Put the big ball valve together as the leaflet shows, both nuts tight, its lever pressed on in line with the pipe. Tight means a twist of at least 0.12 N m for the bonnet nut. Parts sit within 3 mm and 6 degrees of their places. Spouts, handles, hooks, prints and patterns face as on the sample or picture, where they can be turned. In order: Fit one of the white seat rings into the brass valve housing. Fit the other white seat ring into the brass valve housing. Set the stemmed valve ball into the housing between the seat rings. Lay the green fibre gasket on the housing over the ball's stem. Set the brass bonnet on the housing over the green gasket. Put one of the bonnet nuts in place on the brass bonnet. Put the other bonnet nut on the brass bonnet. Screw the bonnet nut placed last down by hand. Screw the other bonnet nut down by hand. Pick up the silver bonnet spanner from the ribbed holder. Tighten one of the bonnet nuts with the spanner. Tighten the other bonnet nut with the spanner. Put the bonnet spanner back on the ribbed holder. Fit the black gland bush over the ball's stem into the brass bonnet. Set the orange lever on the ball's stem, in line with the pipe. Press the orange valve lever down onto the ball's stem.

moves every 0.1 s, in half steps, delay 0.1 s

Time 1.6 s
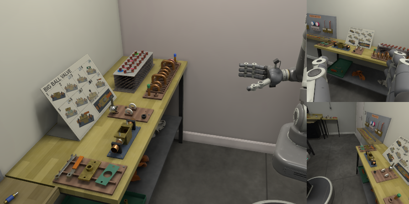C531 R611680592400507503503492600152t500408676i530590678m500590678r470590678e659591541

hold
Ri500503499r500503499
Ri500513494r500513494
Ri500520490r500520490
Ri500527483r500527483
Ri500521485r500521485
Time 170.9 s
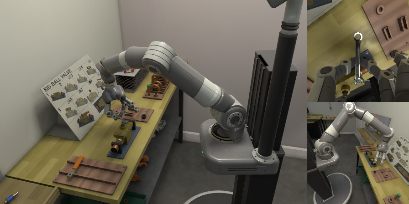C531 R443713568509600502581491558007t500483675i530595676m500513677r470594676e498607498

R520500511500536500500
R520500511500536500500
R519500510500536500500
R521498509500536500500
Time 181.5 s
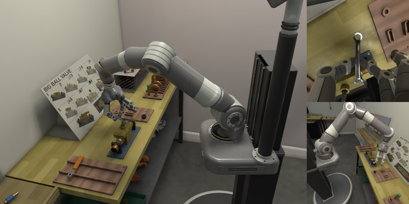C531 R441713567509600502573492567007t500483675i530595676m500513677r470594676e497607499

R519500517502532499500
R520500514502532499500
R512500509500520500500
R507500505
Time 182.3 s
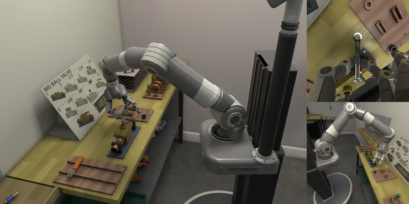C531 R445713570510600500588492546007t500483675i530595676m500513677r470594676e496608499

R519500510500528500500
R519500510500526500500
R515500505500516500500
hold
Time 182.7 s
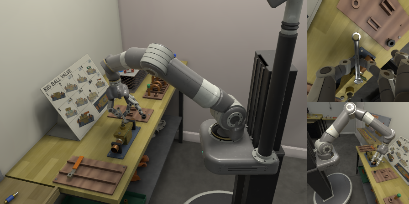C531 R448713571509600498596492528007t500482675i530595676m500512677r470594676e496609498

hold
hold
R496500498499486498500
R488500495499476498500
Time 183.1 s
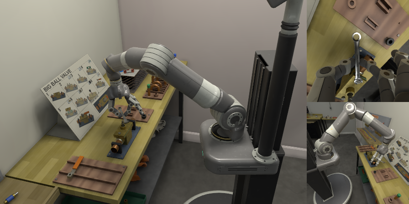C531 R448713572509600498596492526007t500482675i530595676m500512677r470594676e496609498

R491500496500482500500
hold
R499500498
R498500501
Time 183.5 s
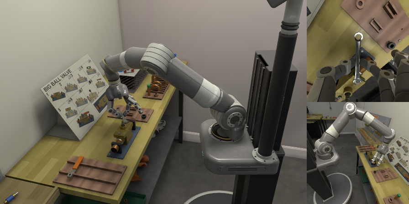C531 R447713571510600499592491537007t500483675i530595676m500513677r470594676e496608499

R498500504
R494498506
R493498508
R492500509
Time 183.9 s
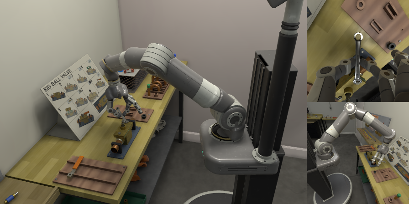C531 R446713572510600499592491537007t500483675i530595676m500513677r470594676e496609499

R491500512
R491500512
hold
hold
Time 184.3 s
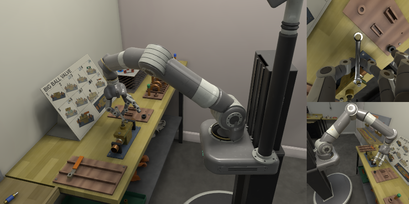C531 R444713574510600499592491537007t500483675i530595676m500513677r470594676e494611501

hold
R500486500
R500470500
R500446500
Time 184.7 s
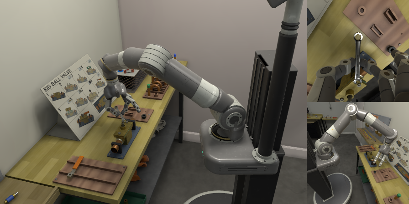C531 R444712574510600499592491537007t500483675i530595676m500513677r470594676e494610501

R496426498500496500500
R482428473500478500500
R467446447500458500500
R454480427499444498500
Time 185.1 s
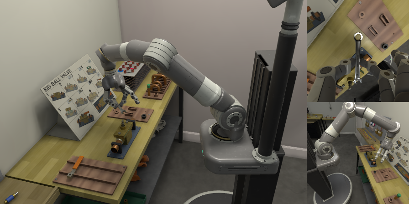C531 R443698572509600500590492544007t500483675i530595676m500513677r470594676e500605501

R449510419499436498500
R445526416500432500500
R447528415500430500500
R447528415500432500500
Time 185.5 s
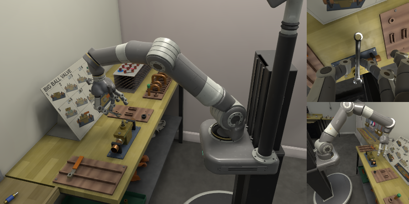C531 R431698555509600504559491580007t500483675i530595676m500513677r470594676e502603496

R447528415498432501500
R447528415498432501500
R448526417501432502500
R448528417500432500500
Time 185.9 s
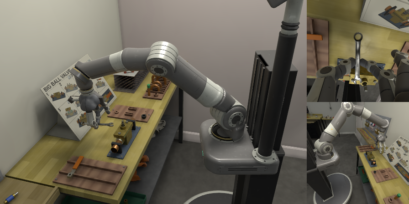C531 R419704537506600508510492599007t500483675i530595676m500513677r470594676e500606492

R447526415498432501500
R446528418498434501500
R448526417498434501500
R448528417498432501500
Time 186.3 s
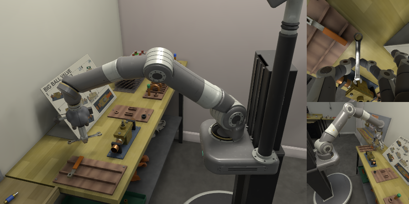C531 R407711518501599510458492590007t500483675i530595676m500513677r470594676e496610489

R449528419499432503500e478532485
R447528420499434503500
R451528422498436501500
R463534443500452500500
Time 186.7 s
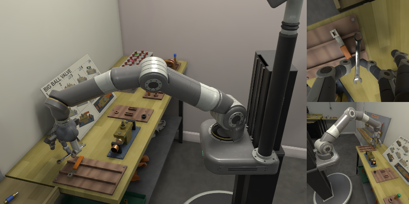C531 R394717500496600509418492557007t500483675i530595676m500513677r470594676e491618486

R477536467501472502500
R489532485498488501500
R498526497
R501522502498500501500
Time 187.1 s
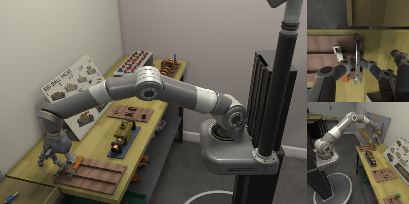C531 R388724490494600508406492534007t500483675i530595676m500513677r470594676e486625485

R501518502
R500510500
Rt500513495m500484494
hold
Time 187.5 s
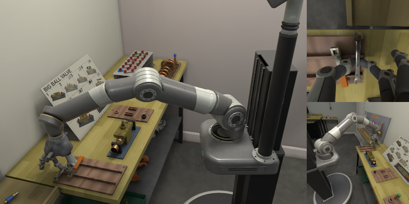C531 R389728491494600507406492534007t500483675i530595676m500513677r470594676e486627485

hold
R500500500t500509496m500487495
Rt500503499m500495498
Rt500499500m500501500
Rt500498500m500502500
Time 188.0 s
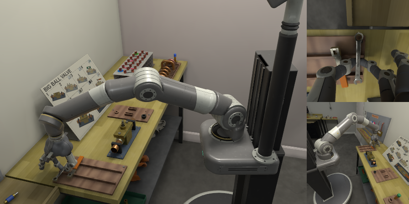C531 R389728491494600507406492534007t500484675i530595676m500514678r470594676e486626485

Rt500496500m500502500
hold
Rm500501499
Rt500497500
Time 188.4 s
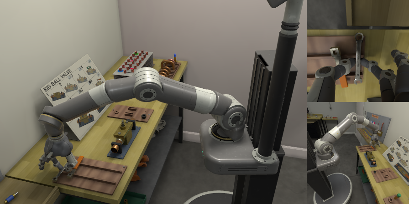C531 R388728491494600507406492534012t500482675i530595676m500517678r470594676e486626485

R500498500m500501500
R500488500
R503472501t500498501
R509454508499504503500t500498501
R522442522499512505500t500500501i500512494m500501500r500513494
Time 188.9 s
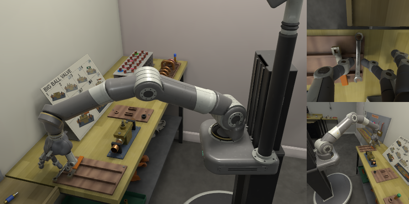C531 R389725491494600507406492534016t500479675i530595676m500518678r470594676e487625485

R542448545497522506500i500517491r500517491
R560462565496530509500i500517490r500520487
R568470574494534510500i500516489r500517488
R570470573495536512500i500513490r500513490
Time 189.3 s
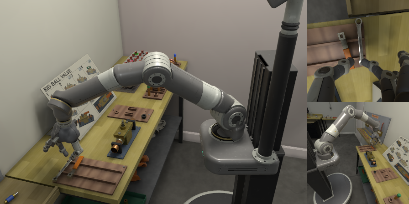C531 R397715500489599506413487548017t500479676i530610668m500519678r470611668e497610488

R569472571497536511500t500499500i500510492
R569472571496534509500r500502498
R569472571494534510500r500504496
R567472572494536510500
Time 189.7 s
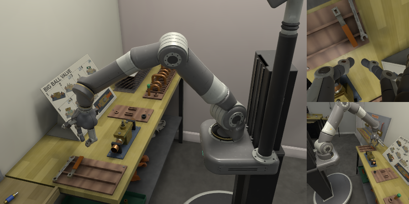C531 R413709516481598507431482570017t500478676i530624658m500519678r470621661e512596492

R569472571496536509500
R569474571497534511500
R569474571497534511500
R566472571494536510500
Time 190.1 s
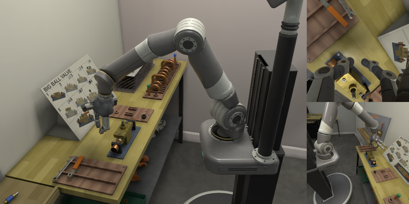C531 R428702532474596509455480587018t500478676i530624657m500519678r470621660e527586498

R566472571494536510500
R569472571497534511500
R569472571497534511500
R568474570496534509500
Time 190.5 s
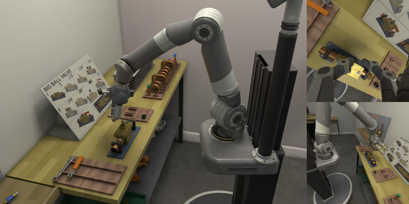C531 R444696547468594513482481596018t500478676i530624657m500519678r470621660e543580504

R566474571496536509500
R566472571495536512500
R567472572495534512500
R568474574496534509500
